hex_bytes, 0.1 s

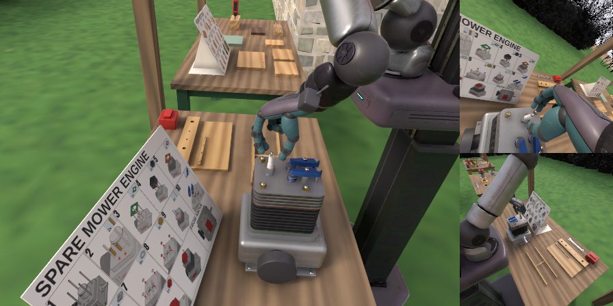R 95 352 497, -1 100 0, -79 0 61, 28, tips 15 25 124, 24 68 126, 6 68 125, -10 40 66, -22 39 59. Base. Camera 628, 1 59 81, 100 -3 0

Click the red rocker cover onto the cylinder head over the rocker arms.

8047FD7ED800800800B5F800800800800800800800800800800800800800800800800800800
